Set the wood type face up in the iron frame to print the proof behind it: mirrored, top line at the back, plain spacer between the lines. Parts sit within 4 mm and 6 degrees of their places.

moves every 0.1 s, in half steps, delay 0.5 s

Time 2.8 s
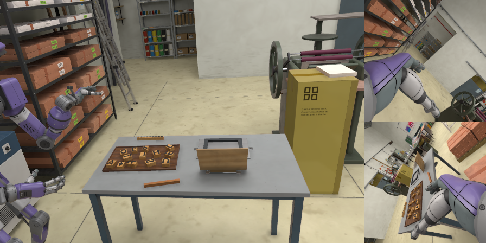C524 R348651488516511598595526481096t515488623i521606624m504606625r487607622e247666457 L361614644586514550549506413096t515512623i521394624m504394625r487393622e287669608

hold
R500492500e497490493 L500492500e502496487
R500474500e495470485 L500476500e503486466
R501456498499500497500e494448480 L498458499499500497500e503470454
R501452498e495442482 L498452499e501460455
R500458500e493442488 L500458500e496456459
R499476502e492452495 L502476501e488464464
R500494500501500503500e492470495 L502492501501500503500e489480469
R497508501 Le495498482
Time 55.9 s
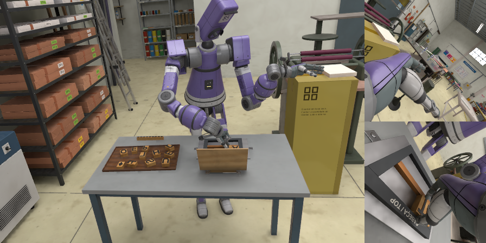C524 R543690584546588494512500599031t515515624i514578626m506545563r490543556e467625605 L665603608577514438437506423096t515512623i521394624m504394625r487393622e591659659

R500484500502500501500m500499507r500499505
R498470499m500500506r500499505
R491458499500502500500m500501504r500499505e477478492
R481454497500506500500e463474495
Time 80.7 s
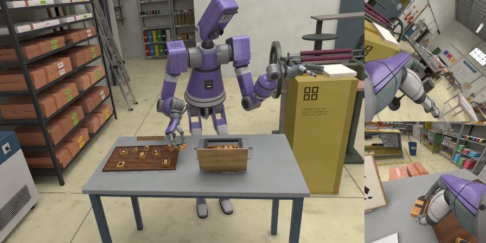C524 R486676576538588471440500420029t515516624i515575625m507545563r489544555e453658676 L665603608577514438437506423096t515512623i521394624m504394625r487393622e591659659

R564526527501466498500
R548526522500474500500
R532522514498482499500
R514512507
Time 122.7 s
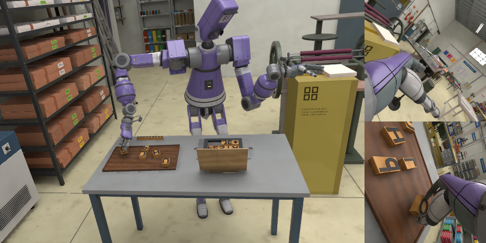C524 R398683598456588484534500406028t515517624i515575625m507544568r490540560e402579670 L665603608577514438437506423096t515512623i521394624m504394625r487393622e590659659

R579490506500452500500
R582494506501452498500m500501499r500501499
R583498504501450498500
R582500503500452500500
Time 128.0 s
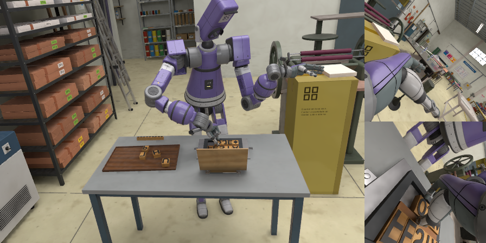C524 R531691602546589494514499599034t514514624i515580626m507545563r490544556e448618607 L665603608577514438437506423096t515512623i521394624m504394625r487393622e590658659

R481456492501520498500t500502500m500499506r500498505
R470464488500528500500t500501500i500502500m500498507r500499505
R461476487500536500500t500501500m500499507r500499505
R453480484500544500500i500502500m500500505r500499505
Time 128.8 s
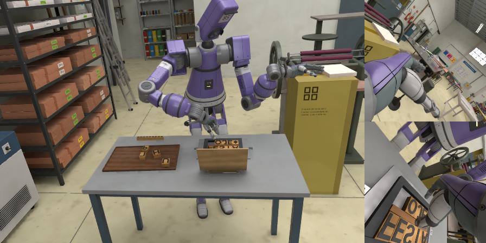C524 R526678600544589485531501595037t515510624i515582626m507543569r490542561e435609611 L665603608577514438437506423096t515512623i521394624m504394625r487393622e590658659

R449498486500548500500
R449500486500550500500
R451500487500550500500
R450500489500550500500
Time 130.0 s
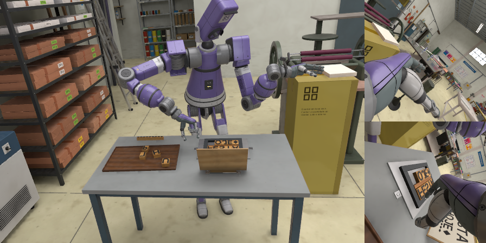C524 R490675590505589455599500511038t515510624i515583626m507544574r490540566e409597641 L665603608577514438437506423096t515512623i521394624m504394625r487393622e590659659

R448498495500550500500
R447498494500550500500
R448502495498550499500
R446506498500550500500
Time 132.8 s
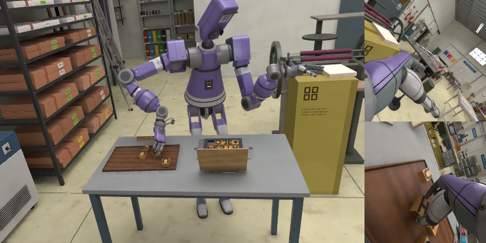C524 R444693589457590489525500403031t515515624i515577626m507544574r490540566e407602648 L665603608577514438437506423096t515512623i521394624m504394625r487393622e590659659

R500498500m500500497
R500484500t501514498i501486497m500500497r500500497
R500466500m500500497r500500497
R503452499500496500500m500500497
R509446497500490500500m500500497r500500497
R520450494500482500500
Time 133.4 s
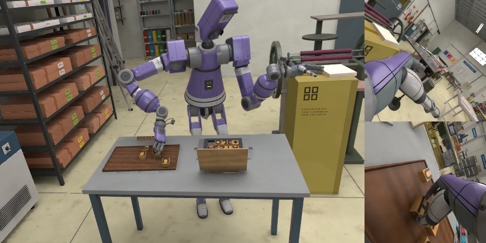C524 R444692589457590489525500403028t515517624i515576626m507544571r490540563e407602648 L665603608577514438437506423096t515512623i521394624m504394625r487393622e590659659

R532460492501472498500m500500497r500501497
R541472488501462498500
R545480489500454500500t500514498m500500497
R550486490500452500500m500501498r500501499
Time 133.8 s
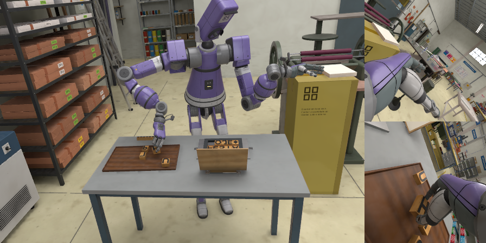C524 R446682589458590487530500405028t515516624i515575625m507544567r490540559e405597651 L665603608577514438437506423096t515512623i521394624m504394625r487393622e590659659

R549490491498452499500
R548494493498450499500
R548496496500450500500r500501499
R549498498501450498500
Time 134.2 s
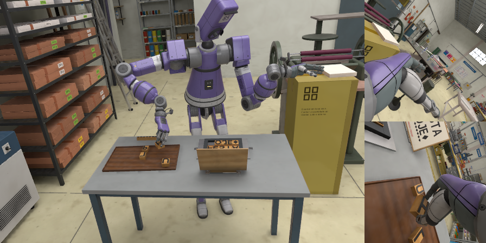C524 R455676586463590475557501418028t515516624i515575625m507544564r490541557e405593653 L665603608577514438437506423096t515512623i521394624m504394625r487393622e590659659

R546500499501450498500
R545502501500450500500
R545500501500450500500
R546500503500450500500
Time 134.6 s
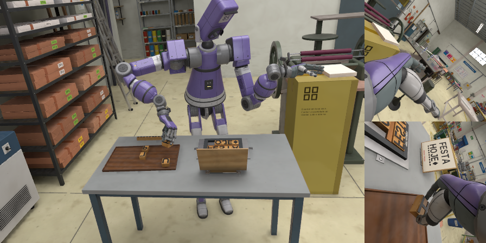C524 R465675584473590465580500440029t515516624i515575625m507545563r490542556e405594652 L665603608577514438437506423096t515512623i521394624m504394625r487393622e590659659

R544500505500450500500
R545500508500450500500
R544500510500450500500e515504462
R545500512500448500500
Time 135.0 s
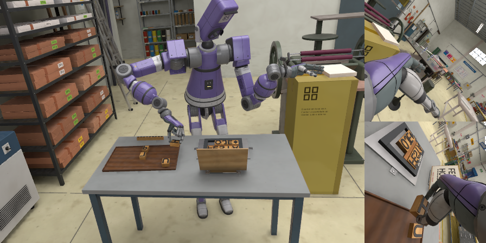C524 R476675584488590458596500473029t515516624i515575625m507545563r490543556e406595649 L665603608577514438437506423096t515512623i521394624m504394625r487393622e590659659

R545500512500448500500
R545500515501448498500
R544498517501450498500
R543500518500450500500
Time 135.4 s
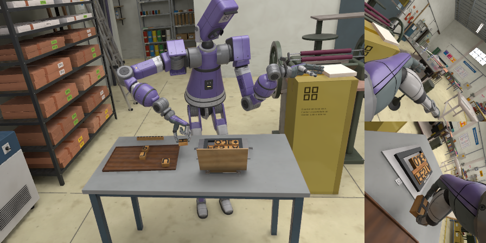C524 R486675585504590456600500510029t515516624i515575625m507545563r490543556e408597642 L665603608577514438437506423096t515512623i521394624m504394625r487393622e590659659

R545500520500450500500
R543502521500450500500
R542504523500450500500e538514453
R540510526500450500500
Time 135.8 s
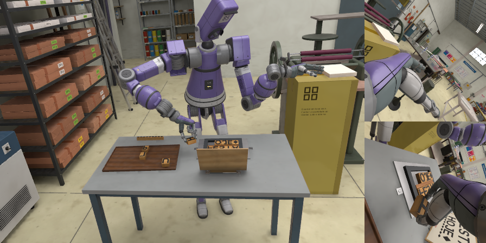C524 R496675589520590461589500546029t515516624i515575625m507545563r490543556e413600634 L665603608577514438437506423096t515512623i521394624m504394625r487393622e590659659

R540512526500452500500
R541516529502452501500
R539518528500454500500
R536524526500458500500
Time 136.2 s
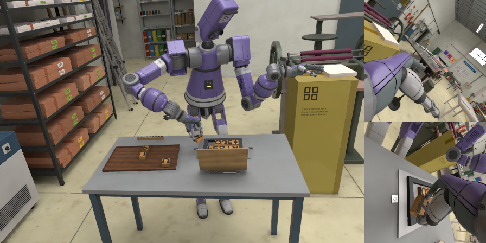C524 R506675594534590471565500576029t515516624i515575625m507545563r490543556e420604625 L665603608577514438437506423096t515512623i521394624m504394625r487393622e590659659

R530526524499464502500e545516467
R521526519499474502500e538512475
R514520512500482500500
R507512507
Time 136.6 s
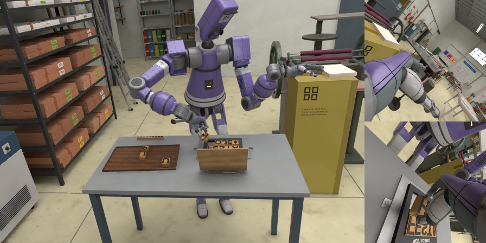C524 R516679601542590487531499595029t515516624i515575625m507545563r490543556e430609616 L665603608577514438437506423096t515512623i521394624m504394625r487393622e590659659

hold
R500500500500500500500
hold
hold
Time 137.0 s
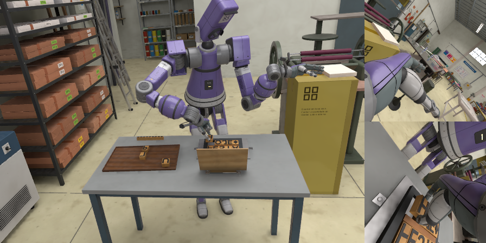C524 R520684604543590494514500599029t515516624i515575625m507545563r490543556e438612611 L665603608577514438437506423096t515512623i521394624m504394625r487393622e590659659

R500504500
R500510500
R500512500
R501512498498500499500
R503510499
R507504500
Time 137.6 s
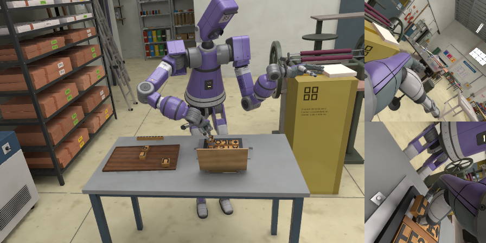C524 R520685605544590495513500599029t515516624i515575625m507545563r490543556e438613610 L665603608577514438437506423096t515512623i521394624m504394625r487393622e590659659

R508502498
R504506498
R500510500
R499512502
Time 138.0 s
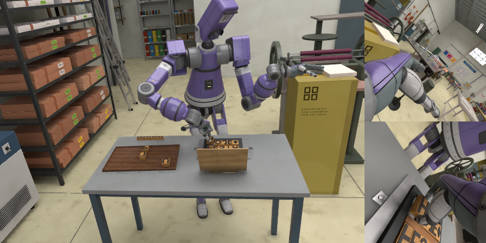C524 R520687605544590494513500599029t515516624i515575625m507545563r490543556e439614611 L665603608577514438437506423096t515512623i521394624m504394625r487393622e590659659

R499512502
R499510497
R498506492
R498502492
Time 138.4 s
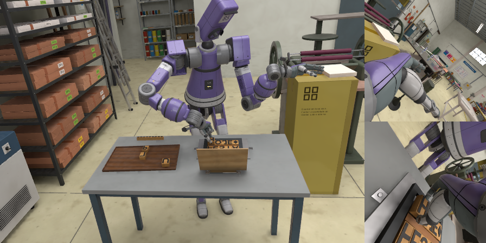C524 R521689605544590494513500599029t515516624i515575625m507545563r490543556e440615610 L665603608577514438437506423096t515512623i521394624m504394625r487393622e590659659

hold
hold
Rt500511498i501489498
Rt500504500i501496500
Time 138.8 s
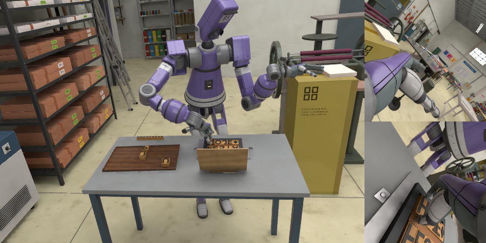C524 R521691604544590494513500599029t515516624i515575625m507545563r490543556e441616611 L665603608577514438437506423096t515512623i521394624m504394625r487393622e590659659

Rt500499500i500501500
Rt500499500i500501500
Rt500498500i500502500
Rt500498500i500502500
Rt500496500i500503500
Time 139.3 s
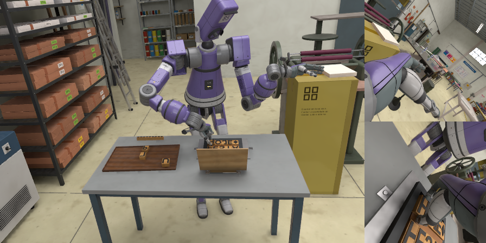C524 R521691604544590494513500599029t515516624i515576625m507545563r490543556e441616610 L665603608577514438437506423096t515512623i521394624m504394625r487393622e590659659

hold
Rt500495500
Rt500495500
Rt500495500
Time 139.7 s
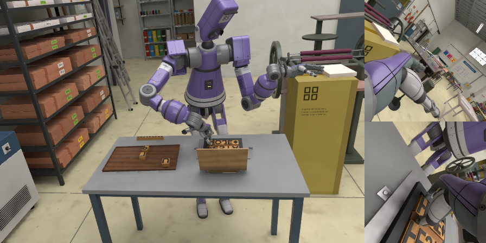C524 R521691604544590494513500599032t515515624i515578625m507545563r490543556e441616610 L665603608577514438437506423096t515512623i521394624m504394625r487393622e590659659

R499490497t500494500
R498476499
R489466502501500503500t500494500
R476462508e476470504
R464466515501500506500t500501500i500501500m500499504r500499504
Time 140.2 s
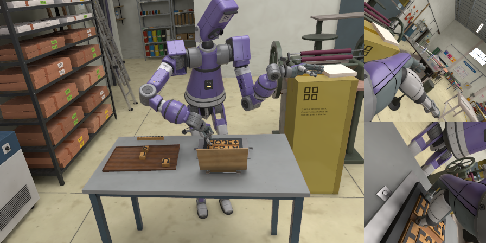C524 R521691604544590494513500599034t515514624i515580625m507545563r490543556e441616610 L665603608577514438437506423096t515512623i521394624m504394625r487393622e590659659

R455474518500500507500t501500500i500504500m500500506r500499505
R457484518501500506500t500495500i500510500m500500506r500499506
R468492513502500504500t500491500i500513500m500500506r500499505
R481498507502500504500t500492500m500499505r500499505
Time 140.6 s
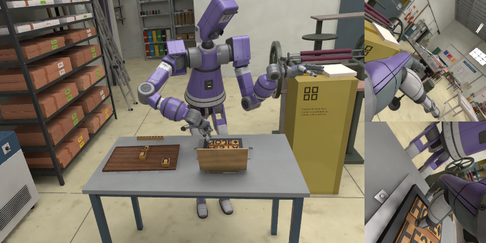C524 R517683605543590494513500599040t514508624i515580625m507545563r490543556e437612611 L665603608577514438437506423096t515512623i521394624m504394625r487393622e590659659

Rr500499504
R500500500m499499502
hold
Rm500500501
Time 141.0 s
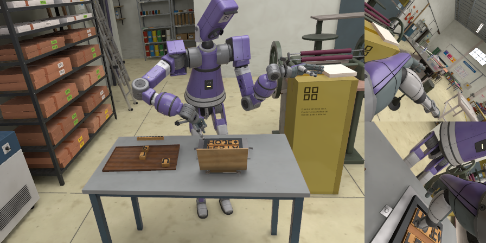C524 R509680608539592495513500599051t515502624i515592626m507544571r490541563e430608615 L665603608577514438437506423096t515512623i521394624m504394625r487393622e590659659

Rt500499500i500501500
Rt500496500i500505500
Rt500492499i500509499
Rt500490499i500509499
hold
Ri501502499
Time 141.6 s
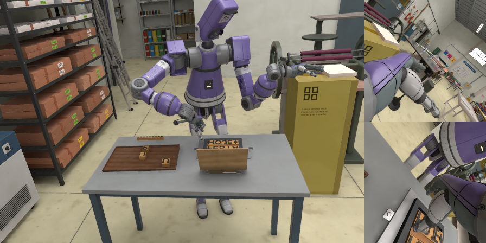C524 R509680608538592495513500599057t515498624i515596625m506544574r490540566e430608615 L665603608577514438437506423096t515512623i521394624m504394625r487393622e590659659

hold
hold
hold
hold
hold
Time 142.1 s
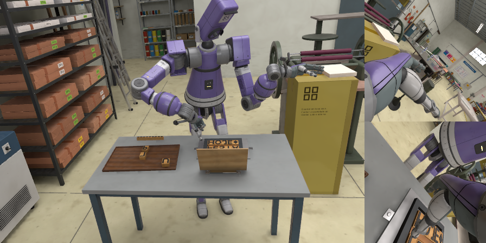C524 R509680608538592495513500599071t515488623i515604624m506544574r490540566e430608615 L665603608577514438437506423096t515512623i521394624m504394625r487393622e590659659

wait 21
R497500501
R484500506499500502500
R470500514499500504500t500507501i499498500
R451500520502500508500t500513501i499493500
R435500527503500509500t500514500i499490500
R420500531502498511500t500512495i500493499
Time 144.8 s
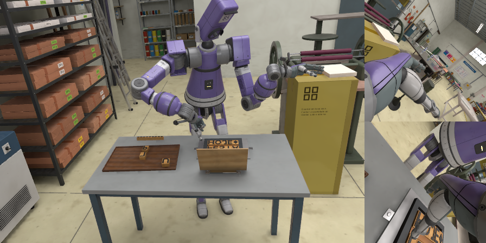C524 R509680608538592495513500599070t515488623i515601625m506544574r490540566e430608615 L665603608577514438437506423096t515512623i521394624m504394625r487393622e590659659

R413500534501498513500t500512489i500492491e453472546
R412500536501500513500t501512484i501489484e457470548
R412500536501500513500t501510487i501489484
R412500536503500514500t501511492i501491490
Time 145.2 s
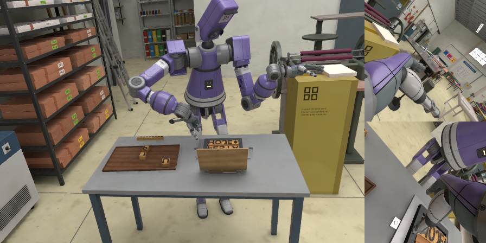C524 R497680613533594496513500599051t515502624i514591626m506544574r490540566e424606620 L665603608577514438437506423096t515512623i521394624m504394625r487393622e590659659

R412502533503500514500t501510497i502490496
R410502535503500514500t500505499i501491499
R409506536503498514500t500501500i500495500
R412510536503498514500i500497500
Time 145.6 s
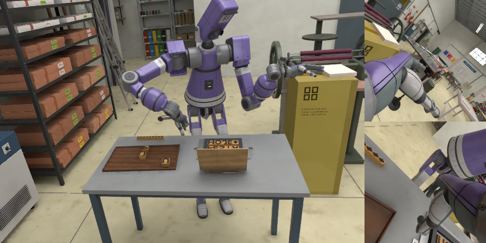C524 R480680620525597496513501599031t516515609i515579611m506544574r490540566e414600632 L665603608577514438437506423096t515512623i521394624m504394625r487393622e590659659

R413514534501500513500i500499500
R413520534501500513500t501503500
R415524535501500513500t500501499i500498499
R427528531501500513500t501503499i501495499m500500498r500500498
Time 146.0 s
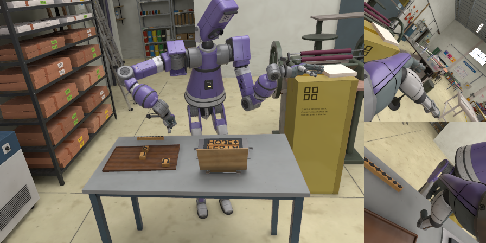C524 R460681628516599498512500599018t516523606i517569608m506544574r490540566e407595644 L665603608577514438437506423096t515512623i521394624m504394625r487393622e590659659

R436532525502500511500t500499500i500499500m499500500r500499500
R453532517502500508500t500503500i500499500m500500499r500500499
R471528512t500501501i499503501m500500501r500500501
R484516506
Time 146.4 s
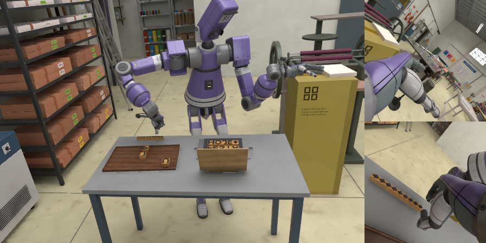C524 R439686636506600499512500599016t517525606i517567607m506544574r490540566e404591654 L665603608577514438437506423096t515512623i521394624m504394625r487393622e590659659

R493504503499498502500
R500500500
hold
hold
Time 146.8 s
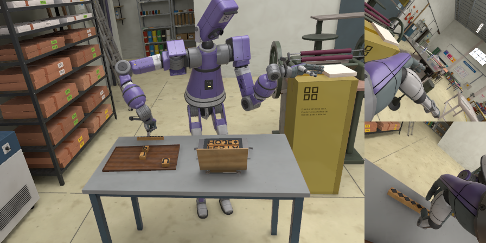C524 R430692640501600500512500599013t517527606i517566607m506543573r490540565e404591656 L665603608577514438437506423096t515512623i521394624m504394625r487393622e590659659

hold
R503500499502502501500
R504498501
R504498501
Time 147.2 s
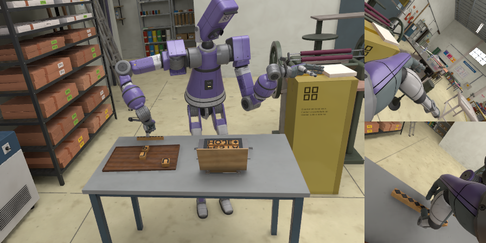C524 R429692640500600500511500599014t517526607i517567608m506543574r490540566e404591656 L665603608577514438437506423096t515512623i521394624m504394625r487393622e590659659

hold
hold
hold
R497512501
R497522501
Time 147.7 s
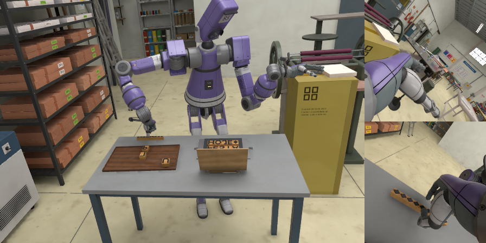C524 R430692640500600500512500599014t517526607i517567608m506543574r490540566e404591656 L665603608577514438437506423096t515512623i521394624m504394625r487393622e590659659

R500524500
R500518500t500503500i500497500
R500512500t500505500i500495500
R500506500
R500504500i501495500
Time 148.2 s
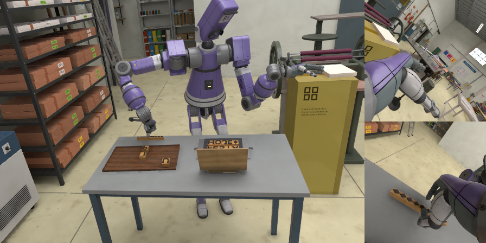C524 R430695640500600500512500599014t517526607i517567608m506543574r490540566e404592654 L665603608577514438437506423096t515512623i521394624m504394625r487393622e590659659

Ri501495500
Rt500502500i501495500
Rt500502500i500495500
Rt500503500
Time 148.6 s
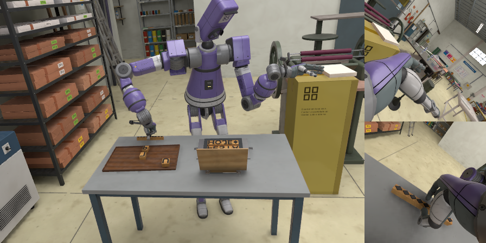C524 R430697640500600500512500599008t517530607i518564608m506543574r490540566e405594653 L665603608577514438437506423096t515512623i521394624m504394625r487393622e590659659

Rt500501498i500498498
Rt501504497i501496497m500500497r500500498
Rt501506496i501493495r500500497
Rm500500497
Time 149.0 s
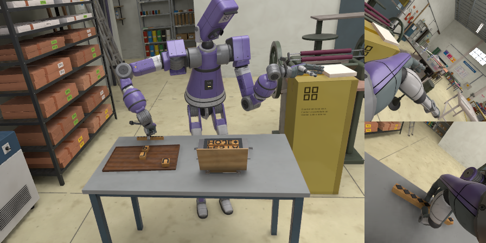C524 R430698640500600500512500599004t517532607i518559609m506543574r490540566e405594653 L665603608577514438437506423096t515512623i521394624m504394625r487393622e590659659

Rt500506497i501492496m500500497r500500497
Rm500500497r500500497
Rm500500497
Rm500500497r500500497
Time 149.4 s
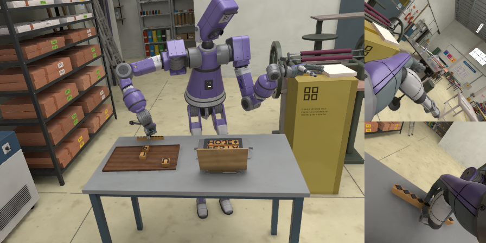C524 R430698640500600500512500599003t518533606i518558608m506544571r490540564e405594653 L665603608577514438437506423096t515512623i521394624m504394625r487393622e590659659

R500496500
R500482500m500500497r500501497
R501466498
R508450498
